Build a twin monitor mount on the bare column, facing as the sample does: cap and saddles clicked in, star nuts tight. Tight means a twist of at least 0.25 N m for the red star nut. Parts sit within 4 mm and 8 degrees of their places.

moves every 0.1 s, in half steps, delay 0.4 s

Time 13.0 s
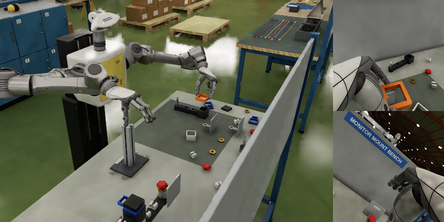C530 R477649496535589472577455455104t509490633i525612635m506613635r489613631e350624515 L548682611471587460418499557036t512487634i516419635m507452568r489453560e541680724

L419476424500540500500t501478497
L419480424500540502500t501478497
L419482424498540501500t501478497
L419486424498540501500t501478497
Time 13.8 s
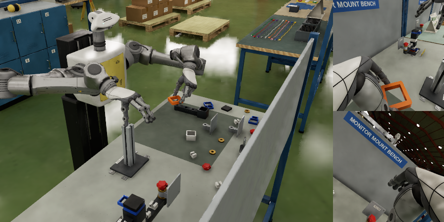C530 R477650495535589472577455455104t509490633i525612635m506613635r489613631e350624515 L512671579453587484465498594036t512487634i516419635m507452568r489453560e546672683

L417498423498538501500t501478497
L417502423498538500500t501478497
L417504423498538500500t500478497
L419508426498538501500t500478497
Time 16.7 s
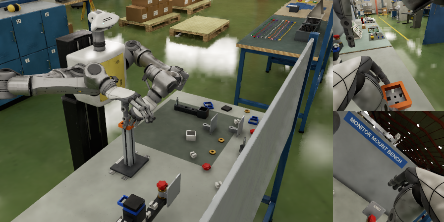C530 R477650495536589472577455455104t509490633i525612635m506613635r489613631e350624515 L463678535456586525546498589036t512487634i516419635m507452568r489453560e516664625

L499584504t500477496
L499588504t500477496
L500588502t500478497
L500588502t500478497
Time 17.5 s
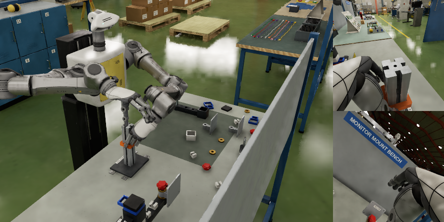C530 R477650495536589472577455455104t509490633i525612635m506613635r489613631e350624515 L463706535456586525546498589036t512487634i516419635m507452568r489453560e513684629

L500534502t499478497e500498498
L499518504t499478497e500498498
L500508502t499477497
Lt499477497
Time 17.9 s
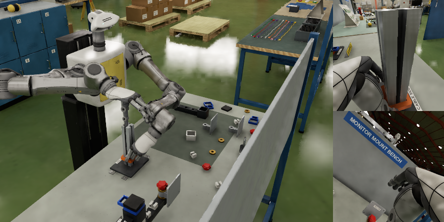C530 R477650495536589472577455455104t509490633i525612635m506613635r489613631e350624515 L463725535455586525546498589036t512487634i516419635m507452568r489453560e512690630

Lt499478497
Lt499477497
Lt499477497
Lt499488499i501511498
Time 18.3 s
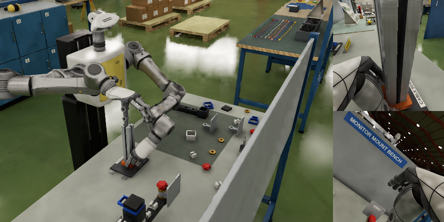C530 R477649496536589472577455455104t509490633i525612635m506613635r489613631e350624515 L463729535456586525546498589036t512488634i516420635m507452568r489453560e512690631

Lt500500499i500500501
Lt500501500i500499500
L499500504
Lt500500501i500499499
Lt500501500i500499500
Lt499504500i500495500m500500501
Lt499508499i500489500m500501506r500502505
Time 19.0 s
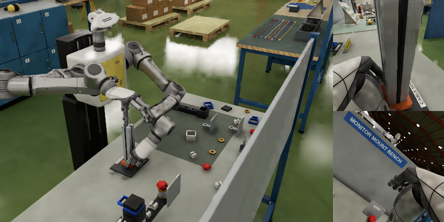C530 R477650495536589472577455455104t509490633i525612635m506613635r489613631e350624515 L463729535456586525546498589039t512490634i516418635m507452568r489453560e513690631

Lm500502508r500501505
Lt499506500m500502508r500501506
Lt500501500i500499500m500500506r501501505
Lm500499504r501501505
Lt500498500r500502504
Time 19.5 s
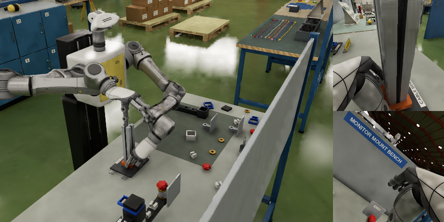C530 R477650495536589472577455455104t509490633i525612635m506613635r489613631e350624515 L463729535456586525546498589048t511495633i516409635m507453571r489454563e513690631

hold
Lt500498500m500500501
L513490499500498500500t501495500i500504500
L534478494500496500500t501493500
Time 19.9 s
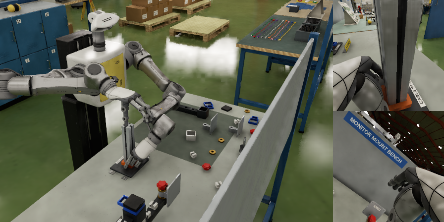C530 R477650495536589472577455455104t509490633i525612635m506613635r489613631e350624515 L463729535456586525546498589051t511497633i516406635m507453579r489456570e513690631

L562466498500490500500t501494500
L586458510500482500500i500503500
L600458527500474500500t500490500i500510499m500500498r500499498
L599464543500468500500t500499500i500501500m500500501r501500500
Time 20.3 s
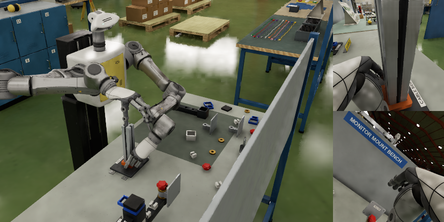C530 R477650495536589472577455455104t509490633i525612635m506613635r489613631e350624515 L465728534455586524545498589047t511494633i516409635m507453580r489457571e513688631

L594470557500464500500t500500501i500496500m500500501r500500501
L587474565500464500500m500500501
L582480570500462500500t500501500e553504599
L577484575500462500500
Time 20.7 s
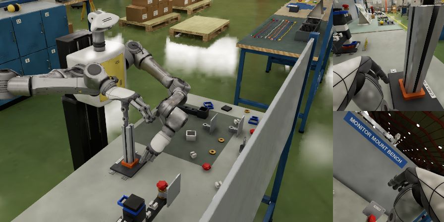C530 R477650495536589473577455455104t509490633i525612635m506613635r489613631e350624515 L482721536453586519533498594038t512488633i516414635m507453580r489457571e521686637

L574484581500462500500
L571486582500462502500
L566488585500460502500
L562492588500462500500
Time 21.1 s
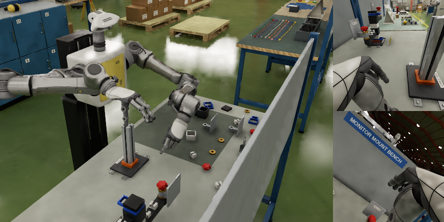C530 R477649495536589472577455455104t509490633i525612635m506613635r489613631e350624515 L501715549450586505506498600040t512488634i516410635m507453580r489457572e534687659

L561492592500462500500
L559494592502462500500
L556494593502462500500
L554496597502462500500
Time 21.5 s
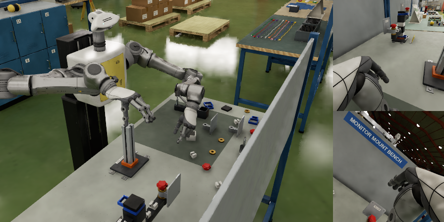C530 R477650495536589473577455455104t509490633i525612635m506613635r489613631e350624515 L519712568451586486472499596040t512488634i516410635m507453580r489457572e541690689

L549498598500462500500
L547500597500462500500
L547500599502462500500
L546500601502462500500
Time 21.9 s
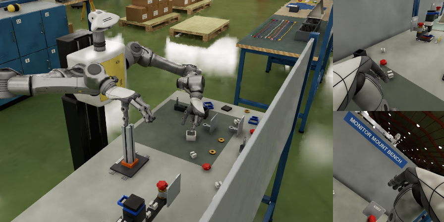C530 R477649495536589473577455455104t509490633i525612635m506613635r489613631e350624515 L531711585456586474448499585040t512488634i516410635m507453580r489457572e541692706

L544502601502462500500
L540506602502462500500e464486586
L538506603502462500500
L538506603500462500500
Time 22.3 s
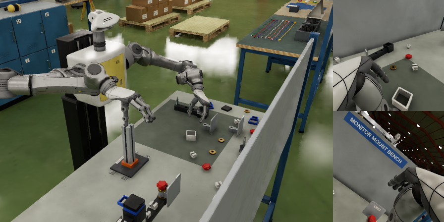C530 R477649496536589472577455455104t509490633i525612635m506613635r489613631e350624515 L542710606466586463425499566040t512488634i516410635m507453580r489457572e536693728

L536508603500462498500
L533510604502464499500
L533512606502464500500
L531514606502464500500
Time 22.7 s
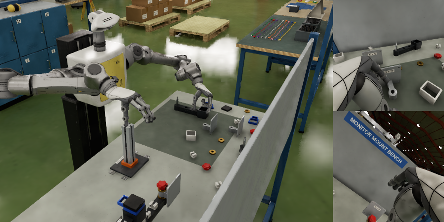C530 R477650496536589472577455455104t509490633i525612635m506613635r489613631e350624515 L551711628478586455409499542040t512488634i516410635m507453580r489457572e527690748

L529518607502464500500
L526522609502464500500e439476558
L524526602502466500500e444484547
L520530593502468500500e448498537
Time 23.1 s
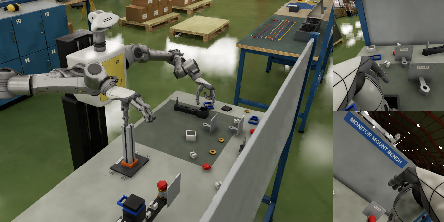C530 R477649496536589472577455455104t509490633i525612635m506613635r489613631e350624515 L559713650492586450401499515040t512488634i516410635m507453580r489457572e515685765

L513534575500474500500e455510525
L510536554500482500500
L505530532502490500500
L501516515
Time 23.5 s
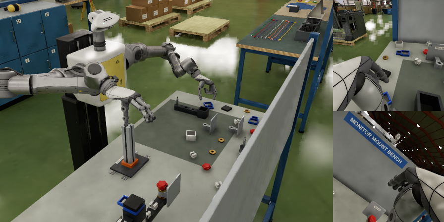C530 R477649496536589472577455455104t509490633i525612635m506613635r489613631e350624515 L566718675506586450401499486040t512488634i516410635m507453580r489457572e499680779

hold
L500500502
hold
L500506500500500498500
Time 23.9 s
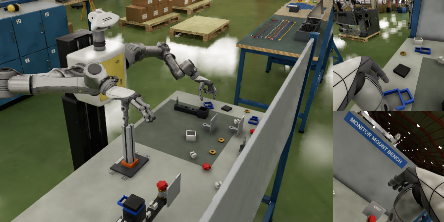C530 R477649496536589472578455455104t509490633i525612635m506613635r489613631e350624515 L568724685511586451403498475040t512488634i516410635m507453580r489457572e493683782

L500520498
L500526498
L500524500
L498520501
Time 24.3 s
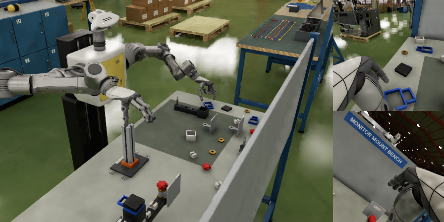C530 R477649496536589472578455455104t509490633i525612635m506613635r489613631e350624515 L568725685512587451403499475040t512488634i516410635m507453580r489457572e493684782

L498512501
L498506500
hold
hold
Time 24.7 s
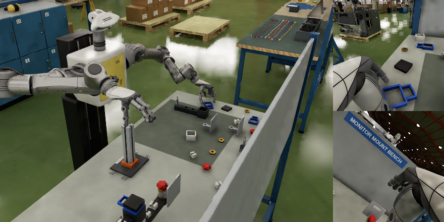C530 R477649496535589472578455455104t509490633i525612635m506613635r489613631e350624515 L568731685512587452403499475040t512488634i516410635m507453580r489457572e492689780

Li500502500
Lt501497500i500506500
hold
Li500505500
L500500502i500505500
hold
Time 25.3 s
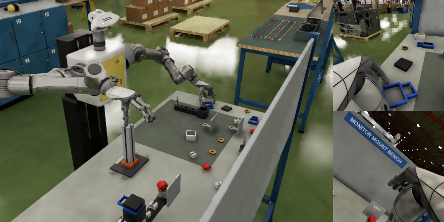C530 R477649496536589472577455455104t509490633i525612635m506613635r489613631e350624515 L568731685512587451403499475039t512488634i516411635m507453580r489457572e492689780

Lt500498500i500504500
Lt501497500i500504500
Lt501496500i500504500
Li500501500
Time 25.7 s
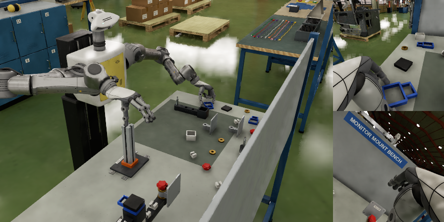C530 R477649496536589472577455455104t509490633i525612635m506613635r489613631e350624515 L568731685512587451403499475035t513486634i516417635m507453580r489457572e492689780

Lt500493500i500506499m500500499r500500499
Lt501485498i502514497m500500497r500500497
Lt501478497i502521495m500500496
Lt501479496r500500497
Lt501477496i502521495m500500497r500500497
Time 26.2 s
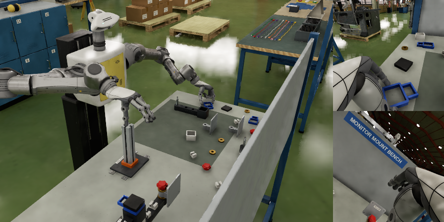C530 R477649496536589472577455455104t509490633i525612635m506613635r489613631e350624515 L568731685512587451403499475031t513485634i516421635m507453580r489457571e492689780

Lt502477496m500500497r500500497
Lt502477496m500500497r500500497
L499496498t501477496m500500497r500499497
L498476483500504498500t501477496m500500497r500499497
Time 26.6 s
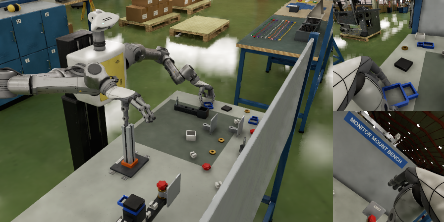C530 R477649496536589472577455455104t509490633i525612635m506613635r489613631e350624515 L568731685512587451403499475029t513483634i516423635m507453576r489456567e492689780

L496454464500510498500t501477496m500500497r500499497
L490440436500518500500t501477496m500500497e554470478
L485434412500524500500t501477496m500499498r500499498e570472465
L482434401500528500500t501477496m500499498
